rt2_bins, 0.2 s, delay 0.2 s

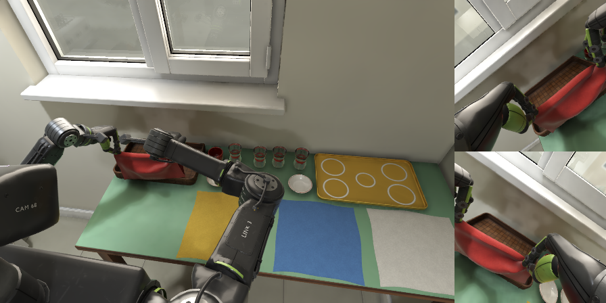R 562 40 147, 9 14 -99, 99 6 10, 0, tips 12 46 120, 22 44 123, 6 58 123, -10 43 56, -22 41 51. L 561 231 148, 8 -8 -99, -99 8 -9, 0, tips 14 -41 122, 23 -44 123, 5 -50 122, -10 -43 56, -22 -42 51. Base. Camera -33 -301 819, 68 16 -71, 18 -98 -5

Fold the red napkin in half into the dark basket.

0 139 128 120 128 128 128 255 128 128 128 128 128 128 128 128 128 128 128 128 128 128 128 138 128 120 128 128 128 255 128 128 128 128 128 128 128 128 128 128 128 128 128 128 128 128 128 128
